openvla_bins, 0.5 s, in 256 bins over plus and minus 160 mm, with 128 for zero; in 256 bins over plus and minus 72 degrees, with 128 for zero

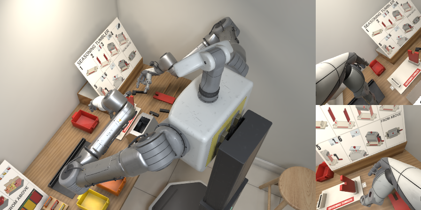R -94 -96 1794, -39 90 18, -51 -37 77, 44, tips 12 9 134, 17 92 136, 7 47 80, -11 43 71. L -249 39 1498, 0 61 79, 78 50 -38, 104, tips 9 10 133, 25 -112 135, 6 -113 135, -11 -113 131. Base. Camera 1499, 0 -60 -80

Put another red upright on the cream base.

156 126 146 145 180 120 108 128 128 128 128 128 128 128 128 128 128 128 128 128 128 128 128 128 128 255 128 128 128 128 128 128 128 128 128 128 128 128 128 128 128
